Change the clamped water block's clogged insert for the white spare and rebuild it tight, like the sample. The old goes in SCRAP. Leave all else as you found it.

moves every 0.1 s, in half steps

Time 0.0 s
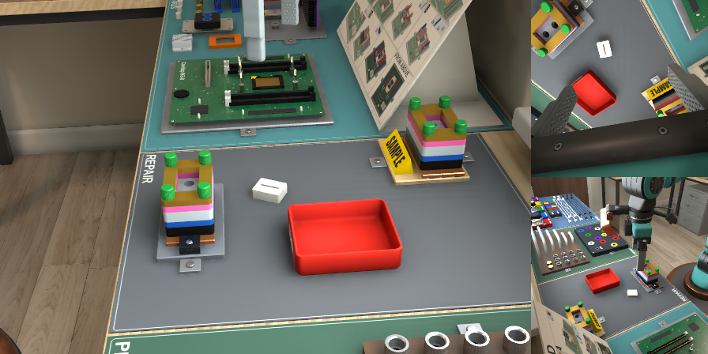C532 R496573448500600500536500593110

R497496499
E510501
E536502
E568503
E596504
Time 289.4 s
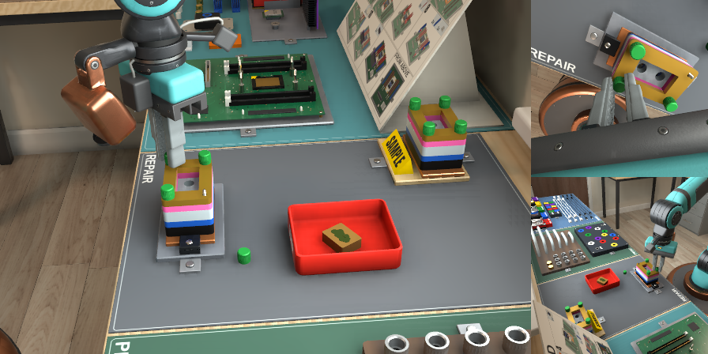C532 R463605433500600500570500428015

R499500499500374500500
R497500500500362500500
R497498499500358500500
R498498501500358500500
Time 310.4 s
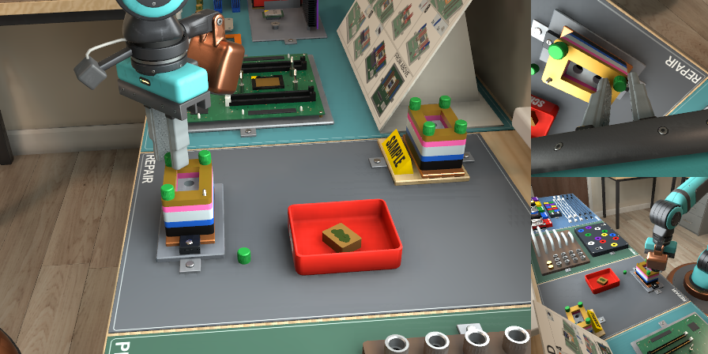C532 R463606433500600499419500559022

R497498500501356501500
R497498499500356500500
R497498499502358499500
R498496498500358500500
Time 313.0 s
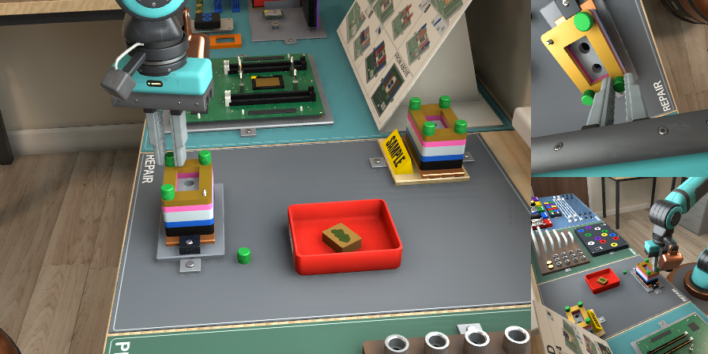C532 R463606433499600500404499526014

R500498500499642498500
R500498500500642500500
R500498500500642500500
R500498500500636500500
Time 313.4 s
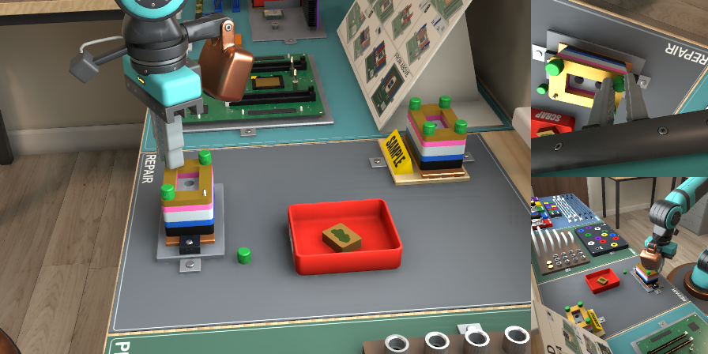C532 R463606433499600500453499589014

R500498500498612499500
R500498500498582499500
R500498500498560498500
R500498500500550498500
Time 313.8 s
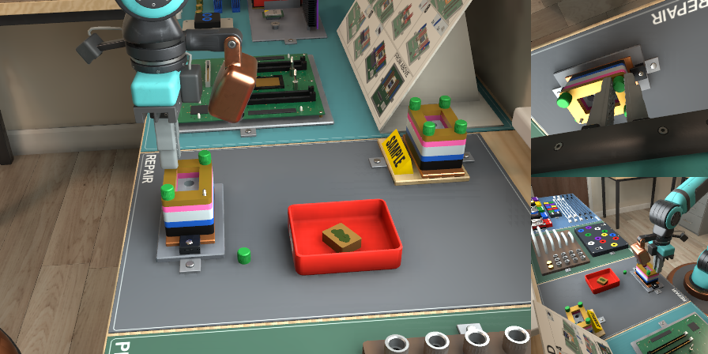C532 R463606433499600500507500600014

R500498500500548498500
R500498500500552500500
R500498500500576500500
R500498500500606500500
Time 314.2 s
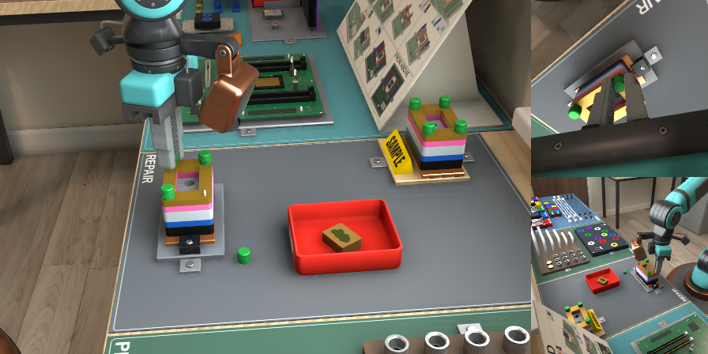C532 R463606433499600500538500592014

R499498498499628498500
R499498498499638498500
R499498499499642499500
R497498500500472500500
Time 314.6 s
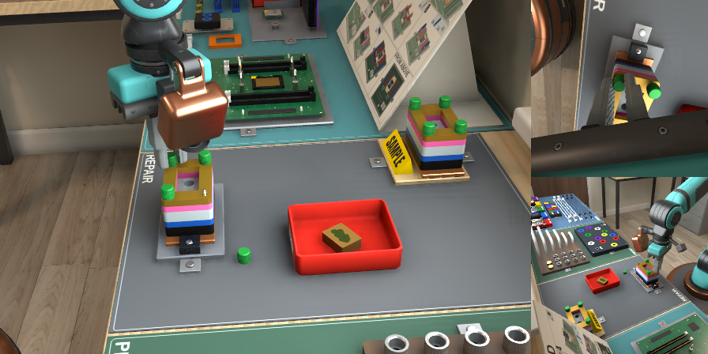C532 R463606433500600500591500541014

hold
hold
hold
hold
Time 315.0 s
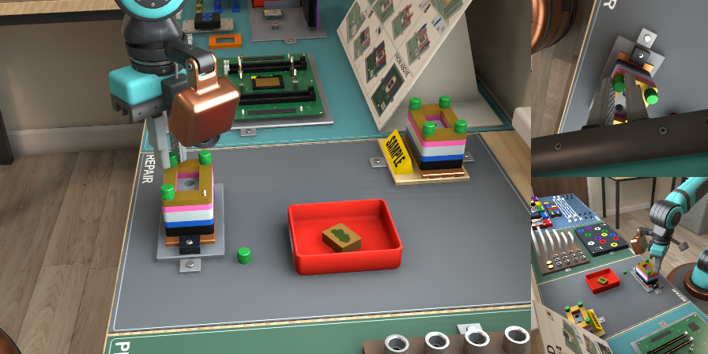C532 R463606433500600500575500566014

R499498499500538500500
R499498499500584500500
R498498499500620500500
R498498499500624500500
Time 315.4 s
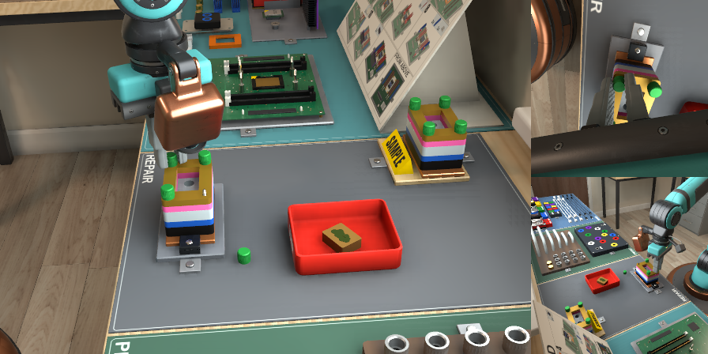C532 R463606433500600500593500537014

R498496499500590500500
R498496500500550500500
hold
hold
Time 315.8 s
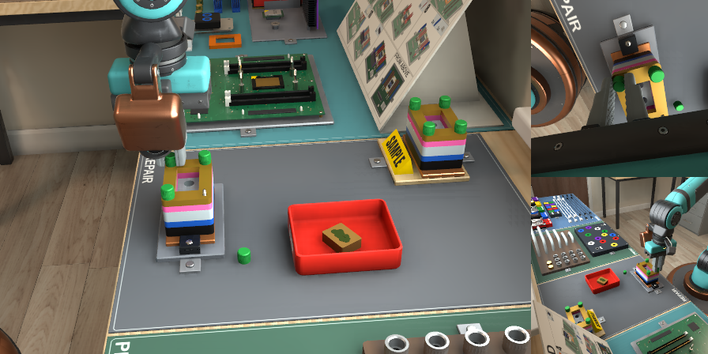C532 R463606433500600500600500498014

hold
hold
R498496500500500500513
hold
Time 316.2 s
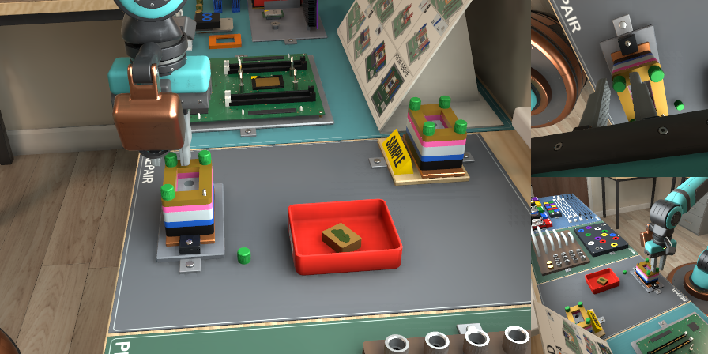C532 R463606433500600500600500498027

R498498500
hold
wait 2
R498476498500476500500
R504460492500450500500
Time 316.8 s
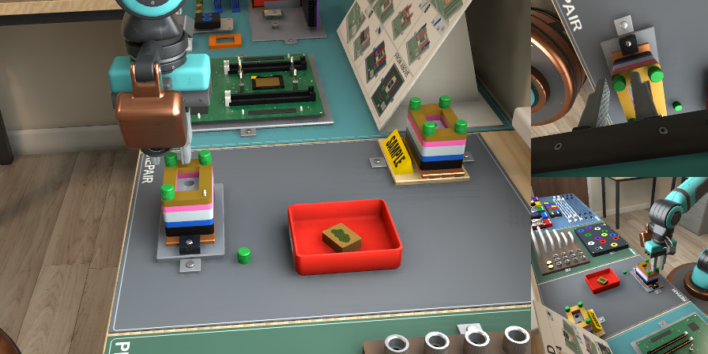C532 R463604433500600500600500504027

R530458460500422498500
R561472423500406498500
R580488400500396500500
R582496396500390500500
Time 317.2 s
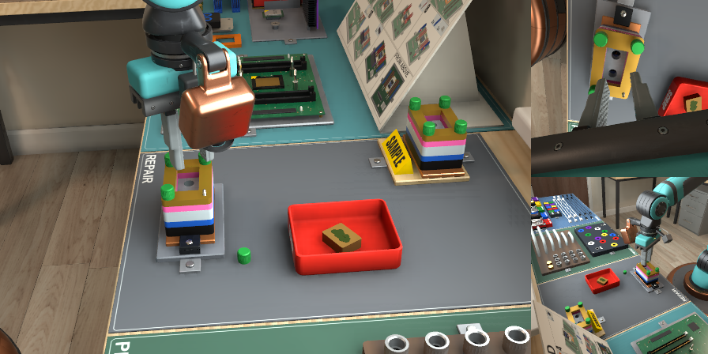C532 R473600422500600501584500554027

R579504400500388500500
R572514406500388500500
R555544427499392499500
R534572453499396498500
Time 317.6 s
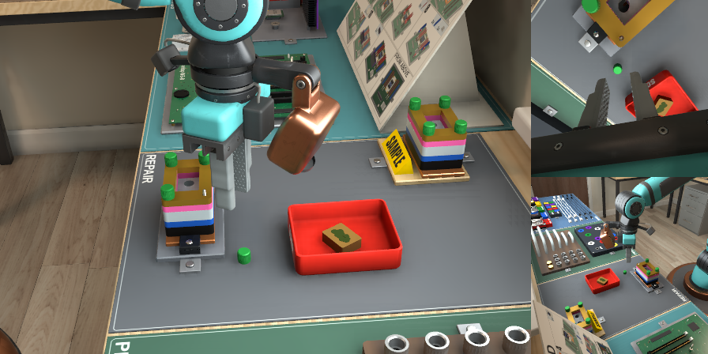C532 R484604407499600500535500594027

R514578478499412498500
R504568493499432498500
R500540498500458498500
R498520498
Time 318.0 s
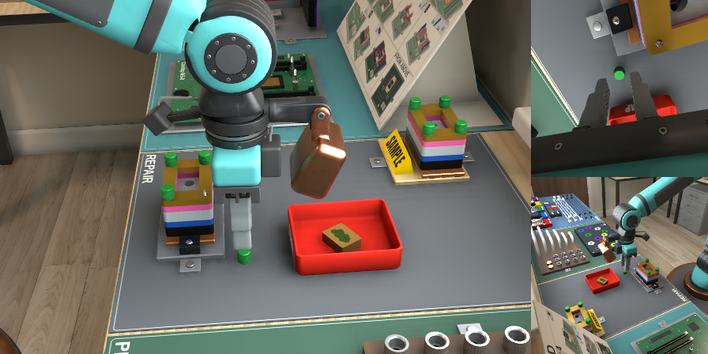C532 R486615406499600500498500600027

hold
hold
hold
R498516500
R498532500
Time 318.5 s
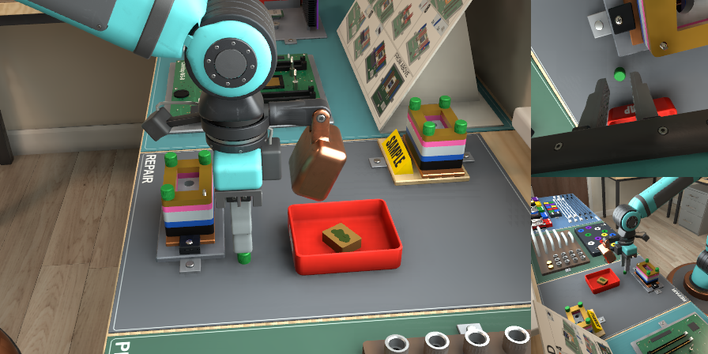C532 R486616406500600500497500600027

R498538500
R498532500
R498518500
hold
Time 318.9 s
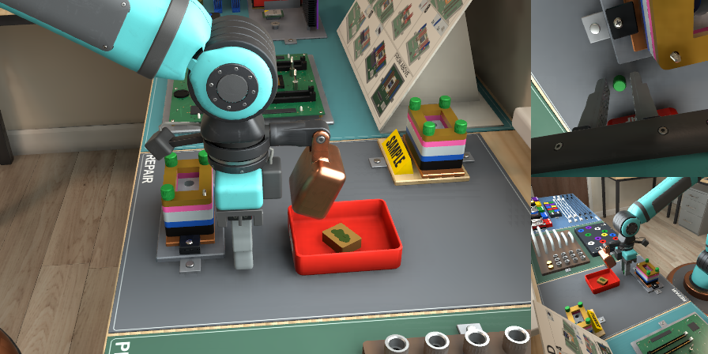C532 R486622406500600500497500600027

hold
hold
R498498498500500500473
hold
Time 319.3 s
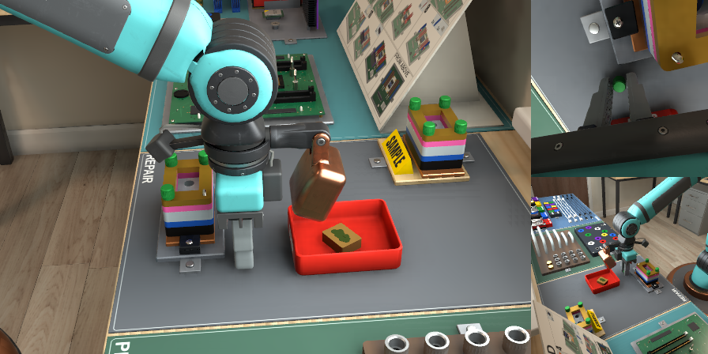C532 R486622406500600500497500600019

hold
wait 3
R498470500500494500500
R498444500500480500500
R498430500500442500500
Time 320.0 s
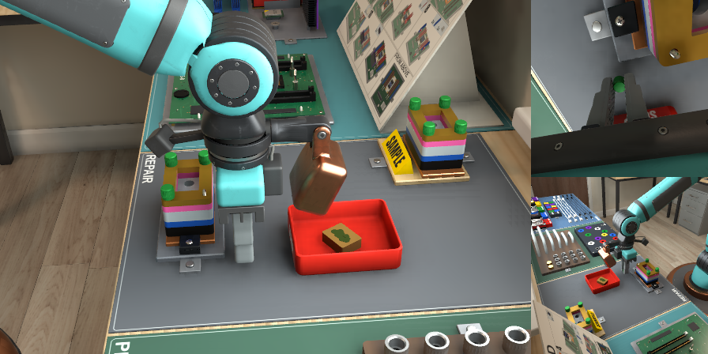C532 R486620406499600500495500600014

R496436500500402500500
R498442500502372500500
R498446499502360501500
R495448502502356501500
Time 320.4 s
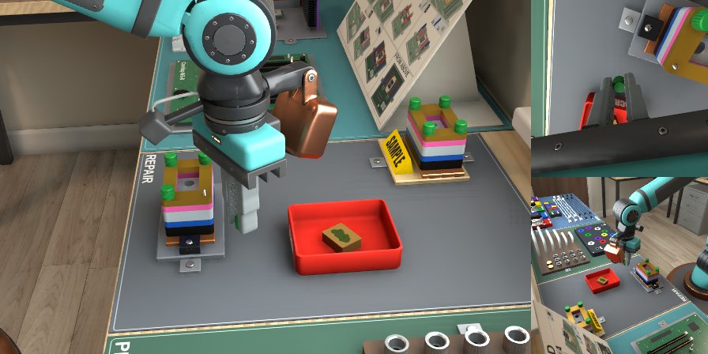C532 R486610406500600500444500583014

R489450507500356500500
R480458516500356500500
R472468525500356500500
R466480529500356500500
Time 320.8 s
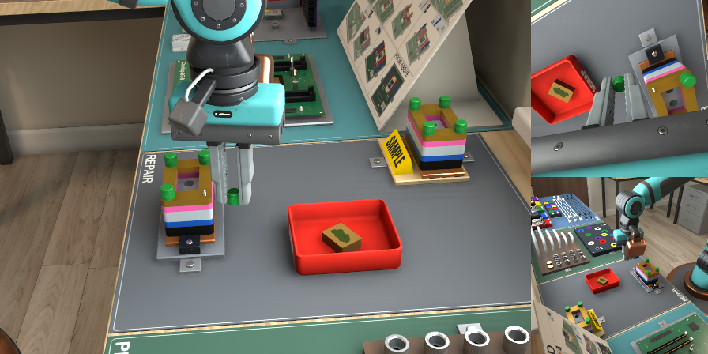C532 R483602408500600500400500504014

R463490534500356500500
R462496534500358500500
R464502531500364500500
R471506526500384500500
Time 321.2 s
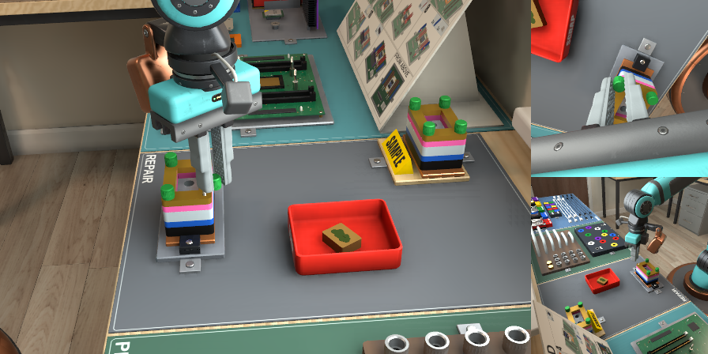C532 R478601413501600500429500430014

R478508520500408500500
R487506509500442500500
R493502504
hold
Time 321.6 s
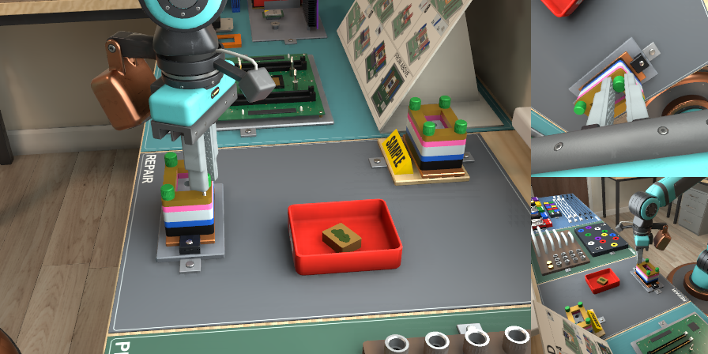C532 R475603416501600500463500407014

hold
hold
R498502501
R498504501
R498508501
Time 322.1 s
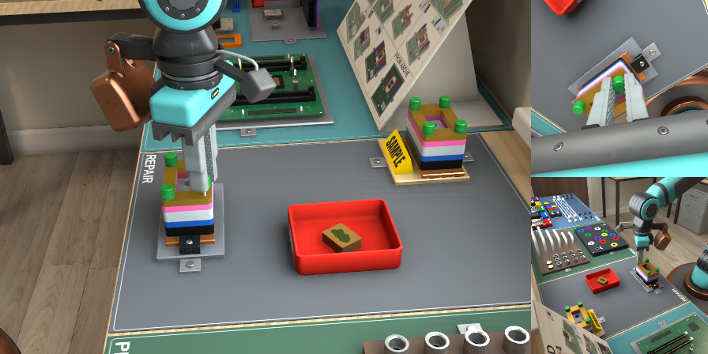C532 R475603416501600500464500407014

R497508499
R497508499
R497508499
hold
